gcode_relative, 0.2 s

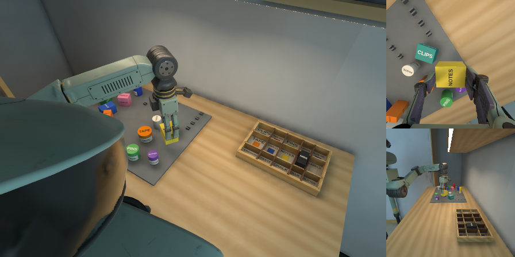R 626 99 122, 0 1 -100, -72 -69 0, 60. Base. Camera 143 -173 677, 65 25 -71, 35 -94 0

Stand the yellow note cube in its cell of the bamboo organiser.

G91 G1 X12.1 Y-46.5 Z0.3 A0.0 B0.0 C-6.4 S51.5
